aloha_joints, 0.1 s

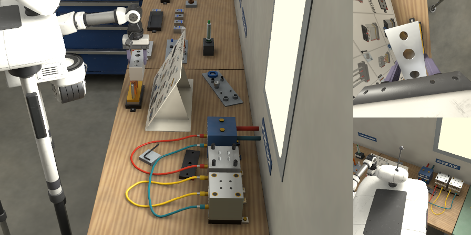R joints -99 100 76 117 75 97 90, 565 263 197, 0 0 -100, -94 35 0, 56. Torso joints 663. Base. Camera 157 -1522 1230, 25 77 -59, 95 -32 -1
[-1.728, 1.745, 1.328, 2.043, 1.304, 1.701, 1.571, 0.51, 0.663, 0.000, 0.000, 0.000]

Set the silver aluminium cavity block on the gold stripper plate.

[-1.774, 1.742, 1.309, 2.064, 1.293, 1.714, 1.592, 0.42, 0.664, 0.000, 0.000, 0.000]
